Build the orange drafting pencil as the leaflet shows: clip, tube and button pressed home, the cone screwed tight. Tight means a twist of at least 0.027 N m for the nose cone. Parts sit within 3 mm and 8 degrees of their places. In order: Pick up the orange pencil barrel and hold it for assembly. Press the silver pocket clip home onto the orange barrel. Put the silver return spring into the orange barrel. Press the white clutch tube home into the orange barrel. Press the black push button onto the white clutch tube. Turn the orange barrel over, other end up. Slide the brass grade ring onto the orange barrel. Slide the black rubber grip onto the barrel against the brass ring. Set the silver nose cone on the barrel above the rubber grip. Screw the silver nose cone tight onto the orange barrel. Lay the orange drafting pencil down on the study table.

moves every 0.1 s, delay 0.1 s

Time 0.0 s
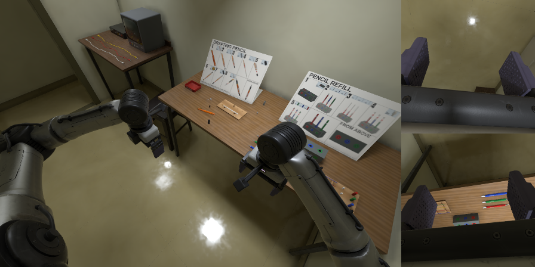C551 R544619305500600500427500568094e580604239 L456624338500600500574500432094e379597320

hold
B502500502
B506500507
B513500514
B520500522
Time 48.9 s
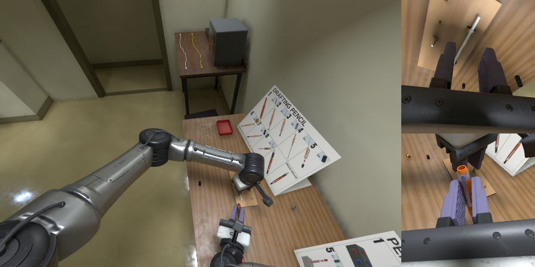C551 R532654288533523592593476473012e585604229 L541671315500600500410500456037e461614326

R488501494499479500500e519503476 L497501530500456500500e495501501
R485501492498473499500e522499473 L497501531500455500500e496501501
R485501491499474499500e520498474 L498501527500460500500e497502500
R488501493500478500500e515497480 L498502522500467500500
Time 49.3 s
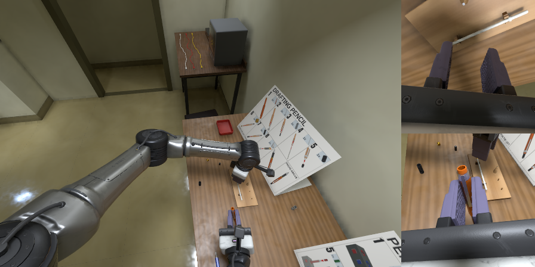C551 R526654285502525597597474505012e593605220 L540671328500600500456500410039e459615326

R491501495500484500500e510497486 L498501516500476500500
R495500497500490500500e506498491 L499500510500485500500
R498500498500495500500e503500495 L500500505
Re501500498 L500500501500499500500
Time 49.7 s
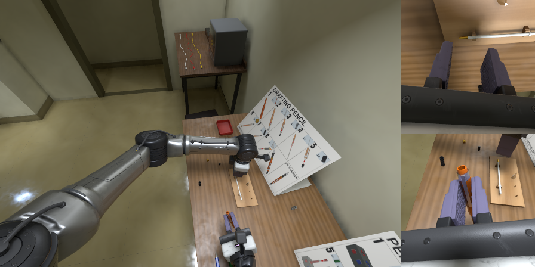C551 R523655283482525595593474525012e598604213 L539672334500600500487500401039e458616326

hold
hold
hold
hold
L497505500
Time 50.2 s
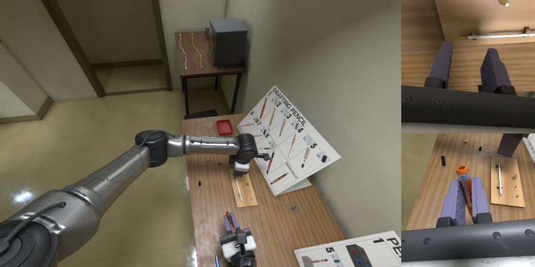C551 R523655283481525595593474525012e598604212 L539672334500600500487500401039e458616326

L493510501500499500500
R499500500 L488517501
L487522501
L491523501
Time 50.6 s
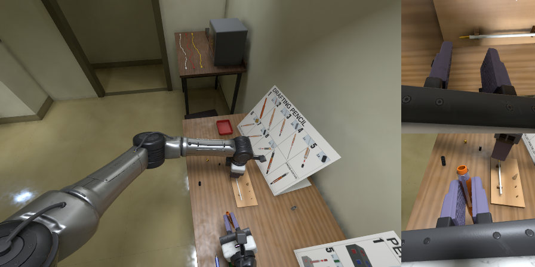C551 R523655283481525595593474525012e598604213 L535677334500600500488500401039e456618325

L496520501
L499515500
L500508500
L500503500
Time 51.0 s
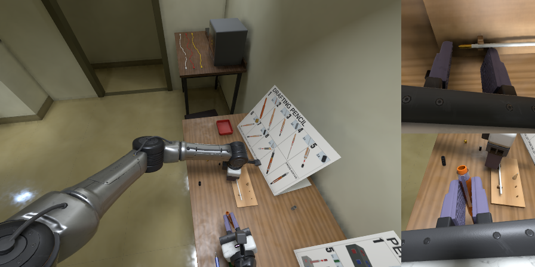C551 R522655283481525595593474525012e598604213 L534685334500600500487500401039e454621324

hold
hold
L500500500500500500478
hold
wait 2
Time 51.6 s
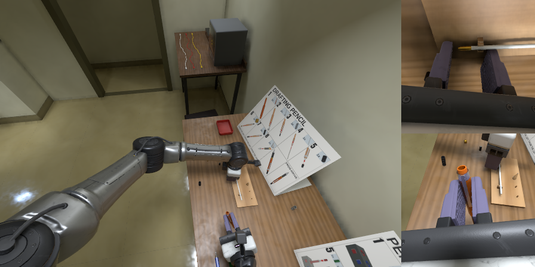C551 R522655283481525595593474525012e598604213 L534685334500600500487500401039e455621323

hold
hold
hold
hold
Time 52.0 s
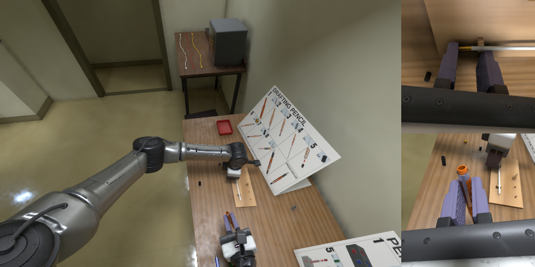C551 R523655283481525595593474525012e598604213 L534685334500600500487500401026e455621323

hold
hold
hold
hold
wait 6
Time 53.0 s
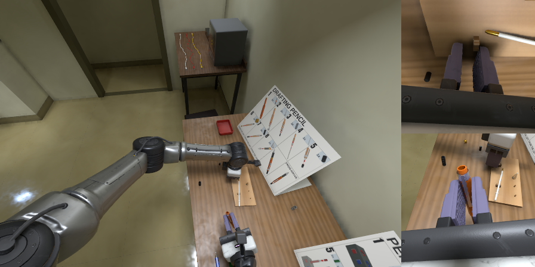C551 R522655283481525595593474525012e598604213 L534685334500600500487500401018e455621323

L500495500500500500504
L500490499500502500500
L501486495500507500500
L502484490499513500500
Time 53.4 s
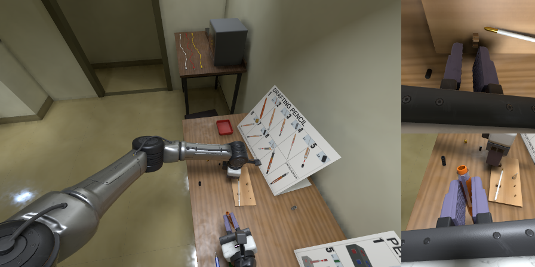C551 R522655283481525595593474525012e598604213 L533683334500600500486500401017e454621324

L502485484498521500496
L503488479497529500500
L504490474497536499500
L504491471497540499500
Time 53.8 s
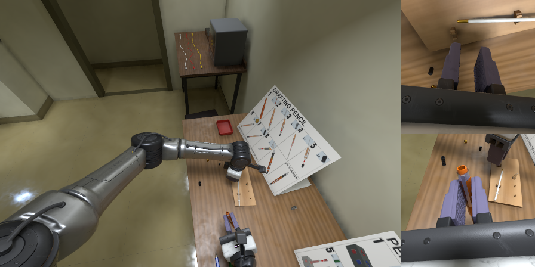C551 R522655283481525595593474525012e598604213 L534677328500600497457497410021e454618325

L504492470496541499500
L504493470496541498500e507493502
L504493471496539497500
L504493474496537497500
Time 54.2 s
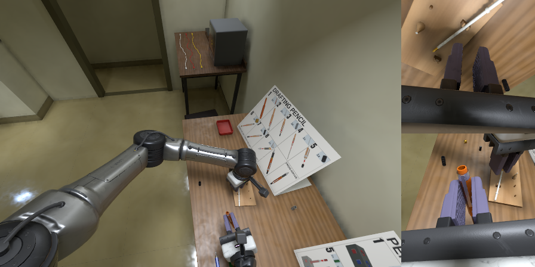C551 R523655283481525595593474525012e598604213 L536673315499600492412495453018e456616326

L504494477497533497500
L503494480497528497500
L502496485498520498500
L501498490499513499500
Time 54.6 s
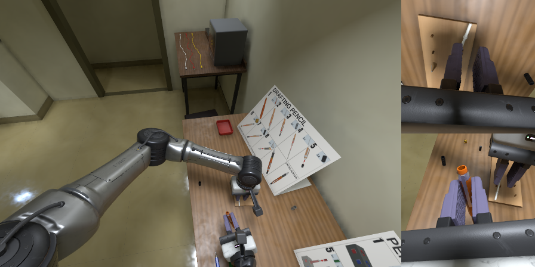C551 R523655283481525595593474525012e598604213 L538671304499599488400499502018e459614326

L500499495499507500500
L500500499
hold
hold
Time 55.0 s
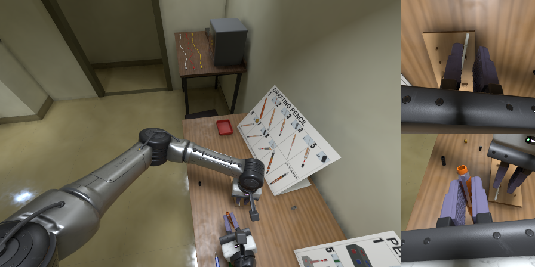C551 R522655283481525595593474525012e598604213 L538670302498599487401500515018e460614326

L500504496500499500497
L499508492
L499515489500499500500
L499520489
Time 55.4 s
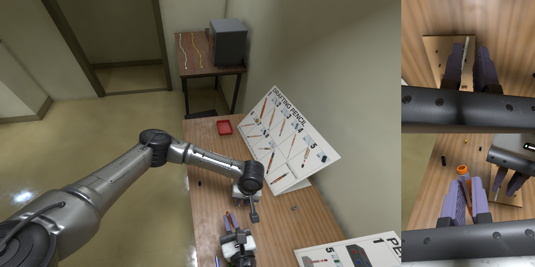C551 R523655283481525595593474525012e598604213 L538672300498599487401500514018e461615325

L499521492
L499520496
L500514499
L500508499
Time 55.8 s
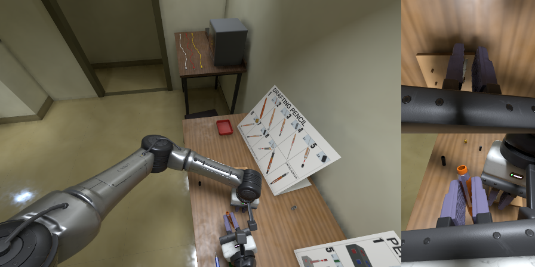C551 R522655283481525595593474525012e598604213 L538681296498599487401500513015e461620323

L500504500
hold
hold
L500499500500500500485
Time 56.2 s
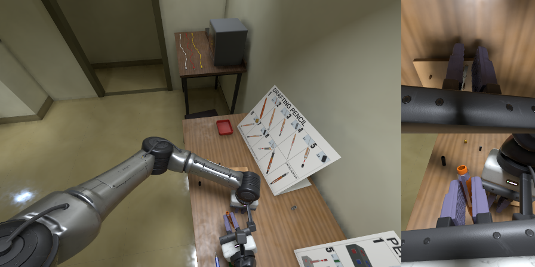C551 R522655283481525595593474525012e598604213 L538683296498599487401500513015e461621322

hold
L500500500
hold
hold
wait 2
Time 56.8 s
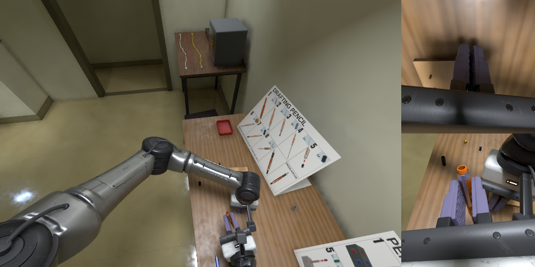C551 R523655283481525595593474525012e598604213 L538683296498599487401500513003e461621322

hold
L500495500
L500488500
L499478500498498498500
L498468499495497496500
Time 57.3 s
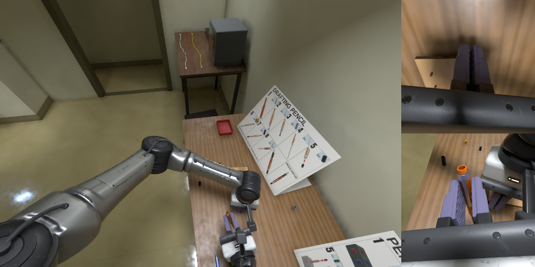C551 R522655283481525595593474525012e598604213 L538680296498599487401500513003e461620323

L496459498490494492500
L494452497483490488500e467490514
L491448496476486484500
L490445495471484481500
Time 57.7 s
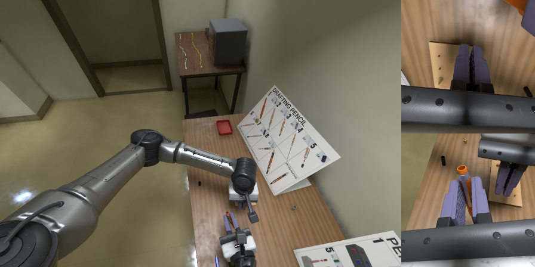C551 R523655283481525595593474525012e598604213 L536663295512595473401513502003e451615328

L489444494468484481500
L488442494465485481500
L488441496464486482500
L487441497463488482500
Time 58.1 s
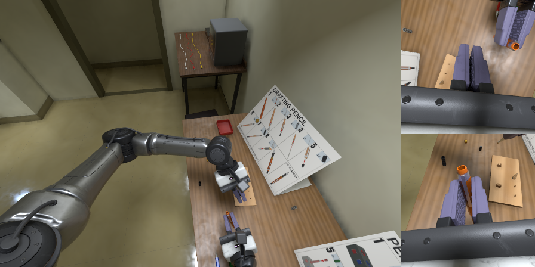C551 R523654283481525595593474525012e598604213 L531638293546566441411533468003e429616328

L483444497461490483500
L478450497461492483500
L471463498462494484500e463527469
L465476498464496485500e464532460
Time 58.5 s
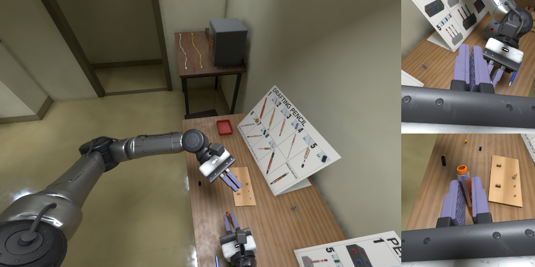C551 R523654283481525595593474525012e598604213 L524613291567513427427527437003e413623321

L467491498470498487500e473539452
L475503498478499490500e485540450
L488510497487500494500e496531461
L498512497494500498500e503520476
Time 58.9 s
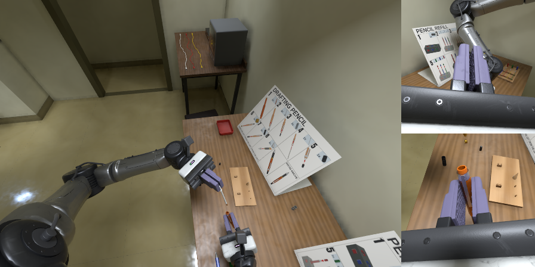C551 R522655283481525595593474525012e598604213 L510608290569469434433509426003e401638302

L501510499e505513486
R500500501 L501507499e504509491
L501504499
hold
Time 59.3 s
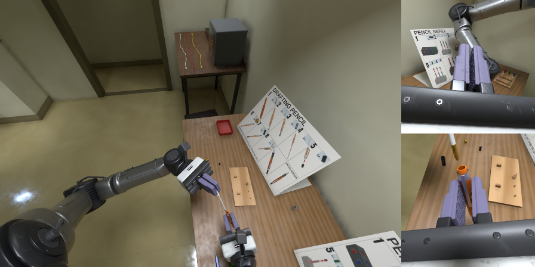C551 R522655283481525595593474525012e598604213 L509612289568465436433507426003e402645295

hold
L500500501
hold
hold
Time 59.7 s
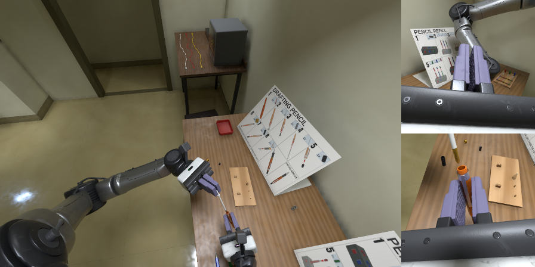C551 R523655283481525595593474525012e598604213 L510612289568465436433507426003e402645294

L501501500
L502502500
L502504500
L502505499
L502505498
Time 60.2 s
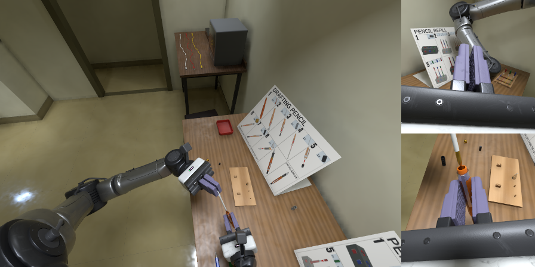C551 R523655283481525595593474525012e598604213 L510613289568465436433507426003e403645294

L502505498
L502505499
L501504499
L501503500
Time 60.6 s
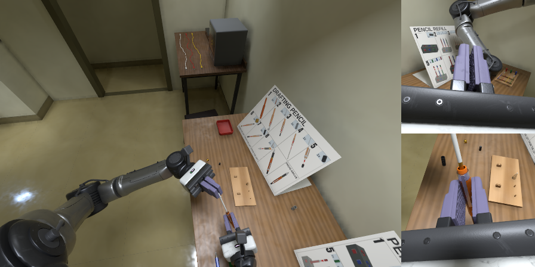C551 R523655283481525595593474525012e598604213 L511615289568465436433507426003e404646293

L500502501
L500501501
L500501500
L501502499
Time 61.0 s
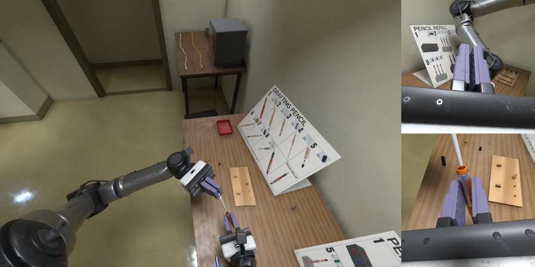C551 R523655283481525595593474525012e598604213 L511616289568465436433507426003e404647293

L501503499
L501503499
L501503499
hold
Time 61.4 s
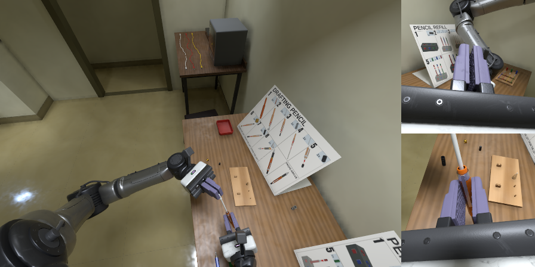C551 R523655283481525595593474525012e598604213 L512617289568465436433507426003e404647292

hold
hold
L501504500
L503509499
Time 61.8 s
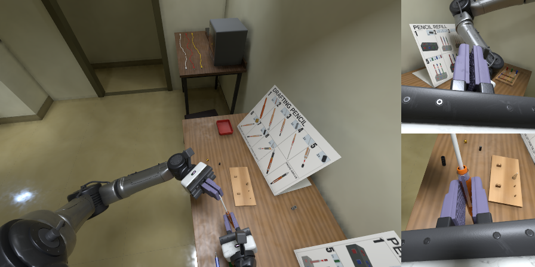C551 R523655283481525595593474525012e598604213 L512618288568465436433507426003e404647292

L505515496
L507520495e506505493
L508522495e506505493
L507522496e507506493
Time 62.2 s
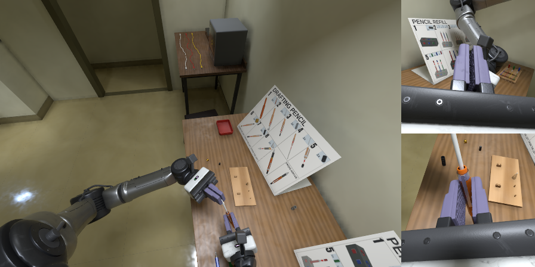C551 R523655283481525595593474525012e598604213 L514625287568465436433507426003e406649289

L507523496e508507492
L507522495e508507493
L506517496e506505495
L504511498
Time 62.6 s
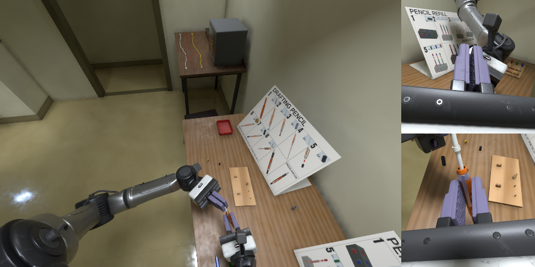C551 R523655283481525595593474525012e598604213 L517635285568465436433507426003e409652286

L502505499
hold
hold
hold
L500501500
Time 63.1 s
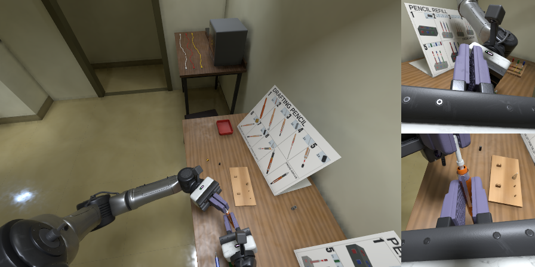C551 R523655283481525595593474525012e598604213 L518637284568465436433507426003e411653285

L501503500
hold
L500501499
L500501500
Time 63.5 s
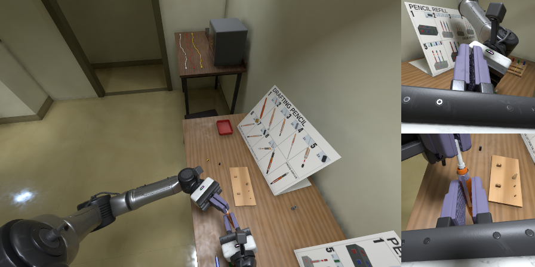C551 R523655283481525595593474525012e598604213 L518638284568465436433507426003e411653285

L500502500
L501503499
L502504499
L502505499
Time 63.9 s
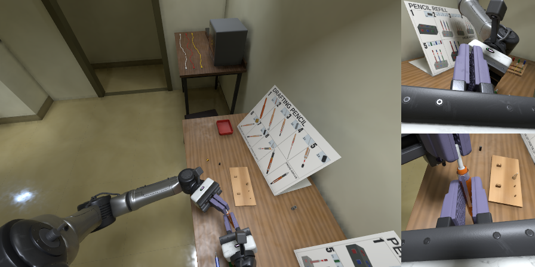C551 R523655283481525595593474525012e598604213 L519639284568465436433507426003e411654284

L502505499
L502506499
L502506499
L501504499
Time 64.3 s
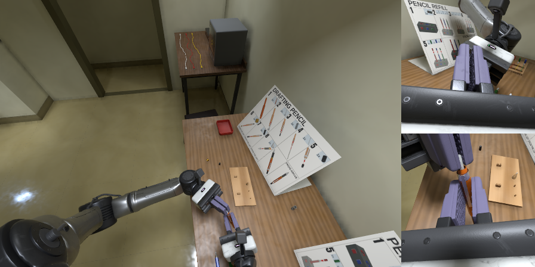C551 R523655283481526595593474525012e598604213 L519641284568464436433507426003e412654283

hold
hold
L500500500
L500498500500500500514
L499498500500500500510
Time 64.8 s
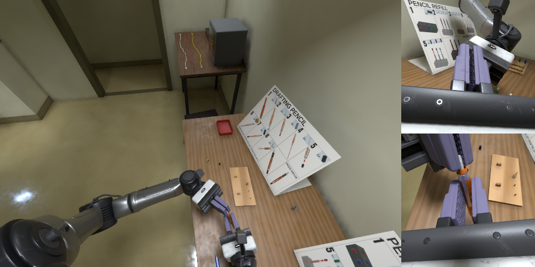C551 R523655283481526595593474525012e598604212 L519641284568464436433507426003e412655283

hold
L500500500
L500499500
L499495501
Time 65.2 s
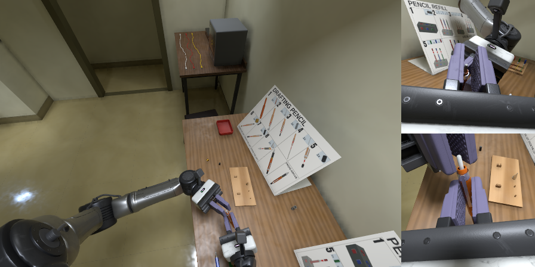C551 R522655283481525595593474525012e598604213 L519641284568464436433507426013e412654283

L497490503501500500500
L495485508503500502500
L495481514505500506500e490484524
L498484525511500512500e489473540
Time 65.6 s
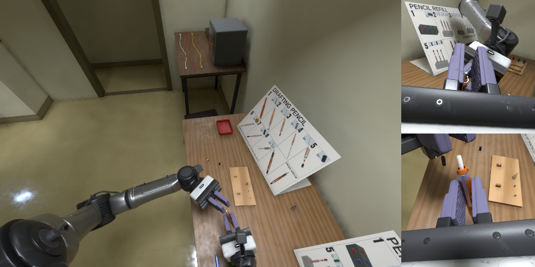C551 R523655283481525595593474525012e598604213 L518636286569468435433507426013e411653286

L502492535517500518507e493464551
L506505542523500524500e500457556
L508517546527500528500e507453554
L508529548529500530500
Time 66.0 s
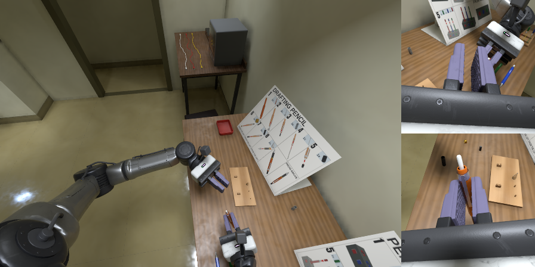C551 R523655283481525595593474525012e598604213 L519635302572509431431507428013e408638306

L507538549531500532500
L505543548531500532500
L504544546530499531500
L503543545530499531500
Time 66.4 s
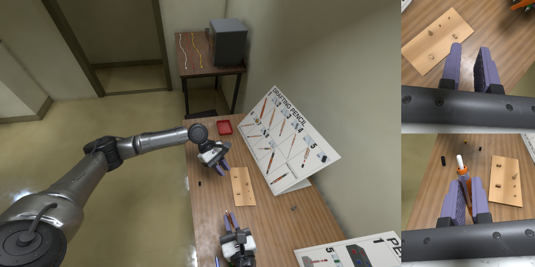C551 R523655283481525595593474525012e598604213 L521650321556562446428506431020e417622323

L503541544530500530500
L503536540527500528500
L502531535523500525500
L502522525517501518500
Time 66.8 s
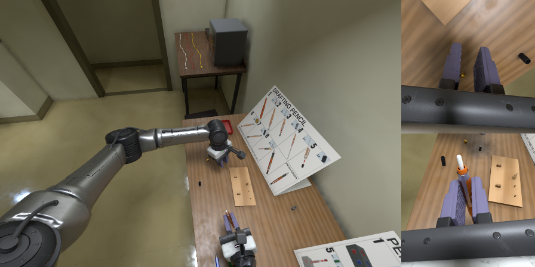C551 R523655283481525595593474525012e598604213 L522669343515598486427501432020e435617328

L501514514511501511500
L500508506506500505500
L500503500502500502500
hold
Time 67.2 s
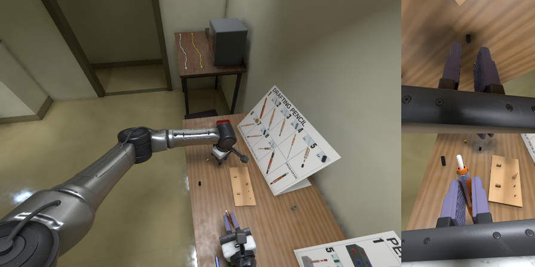C551 R523655283481525595593474525012e598604213 L522674349500600500426500432020e444616329

hold
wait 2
L500501500
L500501499
L500501499
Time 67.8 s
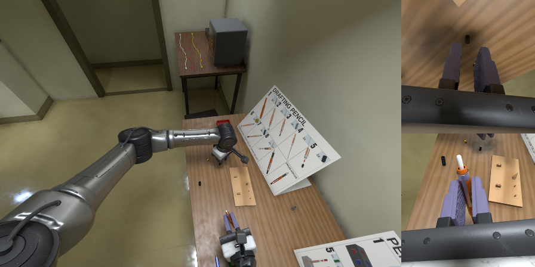C551 R523655283481525595593474525012e598604213 L523674348500600500426500433020e445616328

hold
hold
hold
L501504499500500500497
L501509499
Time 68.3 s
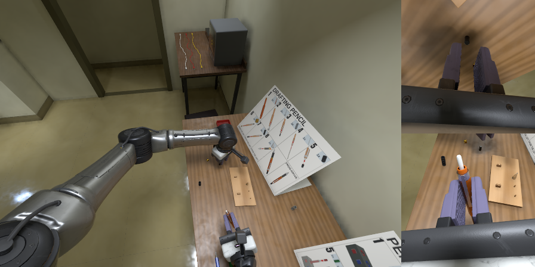C551 R523655283481525595593474525012e598604213 L523675348500600500426500433020e445616328

L501516498
L501521498
L501521498
L501517499
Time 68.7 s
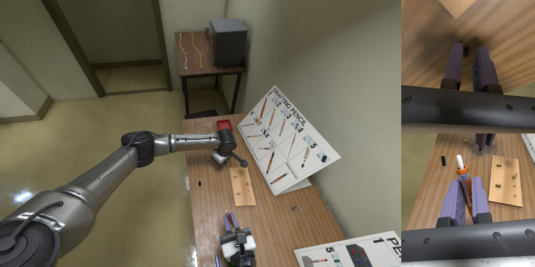C551 R523655283481525595593474525012e598604213 L523681348500600500426500433017e446619327

L500511500
L500506500
L500503500
hold
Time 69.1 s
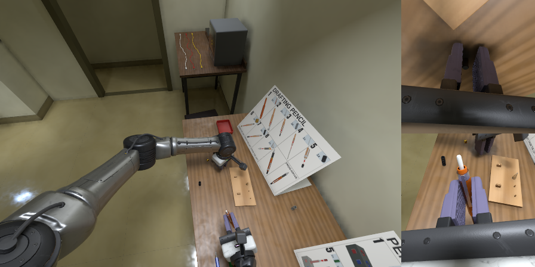C551 R522655283481525595593474525012e598604213 L523687347500600500426500433017e447621325

hold
L500500500500500500483
hold
hold
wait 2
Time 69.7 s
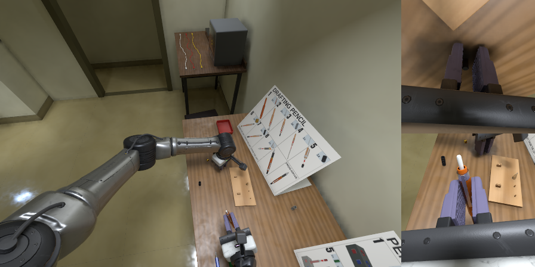C551 R523655283481525595593474525012e598604213 L523687347500600500426500433012e447621325

hold
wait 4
L500500501
hold
hold
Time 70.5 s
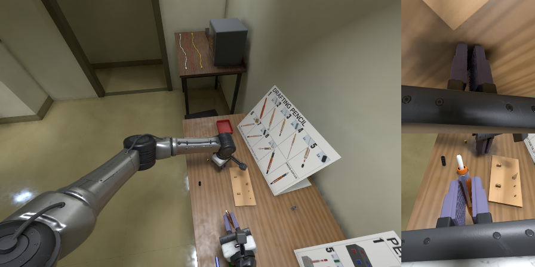C551 R523655283481525595593474525012e598604213 L523687347500600500426500433007e447621325

hold
L500495500
L500489499
L500480498500499499500
